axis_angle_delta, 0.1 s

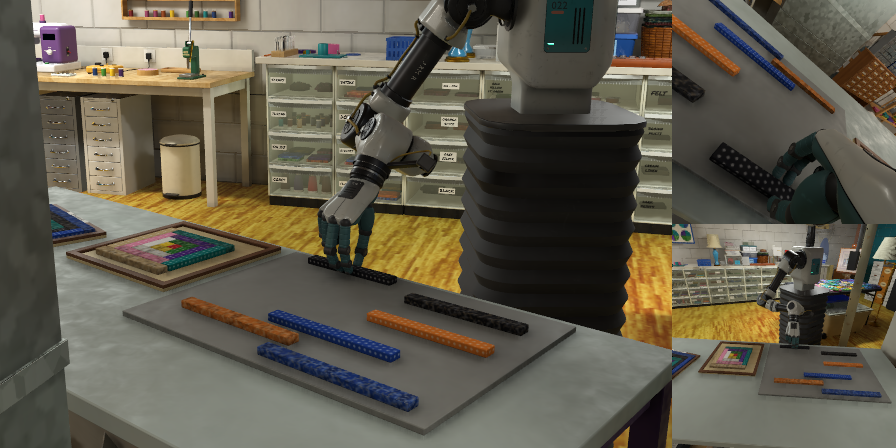R 359 -412 867, 2 -1 -100, 77 -64 2, 19, tips 15 29 125, 24 63 126, 6 63 126, -10 40 66, -21 39 60. Base. Camera 1713 -434 1316, -96 0 -27, 0 100 0

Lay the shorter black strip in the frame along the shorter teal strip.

position: 0.1 0.0 0.2; gripper: 0.3; thumb: 0.1 0.8 -0.2; index: -0.1 -0.4 -0.1; middle: 0.0 -0.3 -0.2; ring: 0.0 0.0 -0.3; little: 0.0 0.0 -0.3
base: 0.0 0.0 0.0
